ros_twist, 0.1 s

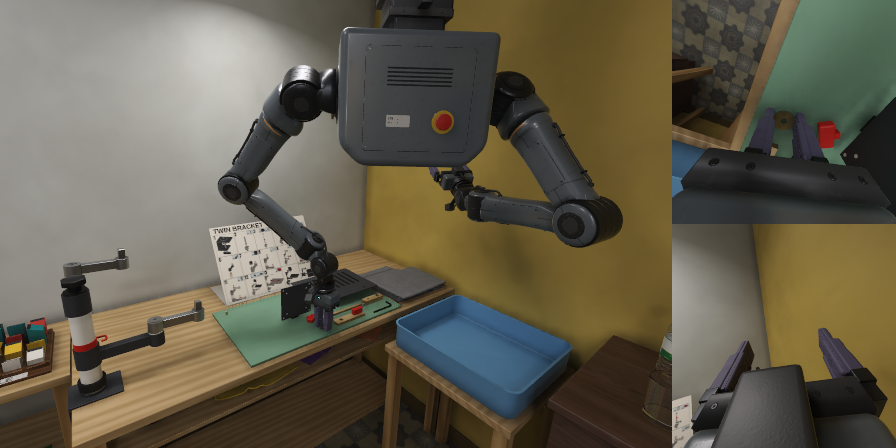R 376 -237 1286, 92 8 39, 6 -100 6, 94. L 162 187 783, 0 0 -100, 65 76 0, 28. Base. Camera -833 189 1394, 96 -3 -26, -3 -100 2

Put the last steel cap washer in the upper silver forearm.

right_twist: {linear: {x: 0.000, y: 0.000, z: 0.000}, angular: {x: 0.00, y: 0.00, z: 0.00}}
right_gripper: {position: 0.094}
left_twist: {linear: {x: -0.026, y: 0.106, z: 0.122}, angular: {x: 0.00, y: 0.00, z: 0.00}}
left_gripper: {position: 0.022}
cmd_vel: {linear: {x: 0.000, y: 0.000}, angular: {z: 0.00}}
